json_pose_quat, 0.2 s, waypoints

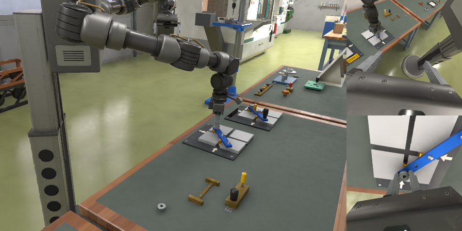R 629 -113 63, 0 0 -100, -37 -93 0, 25. L 448 275 410, -15 -76 -63, -98 19 1, 110. Base. Camera 201 -1234 610, 18 90 -40, 98 -18 4
{"right": {"position": [0.629, -0.113, 0.063], "rotation": [0.000, 0.982, -0.190, 0.000], "gripper": 0.025}, "left": {"position": [0.448, 0.275, 0.410], "rotation": [0.335, 0.577, -0.694, 0.270], "gripper": 0.110}, "base": [0.000, 0.000, 0.000]}

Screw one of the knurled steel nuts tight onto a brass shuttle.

{"right": {"position": [0.630, -0.113, 0.064], "rotation": [0.000, 0.790, -0.613, 0.001], "gripper": 0.022}, "base": [0.000, 0.000, 0.001]}
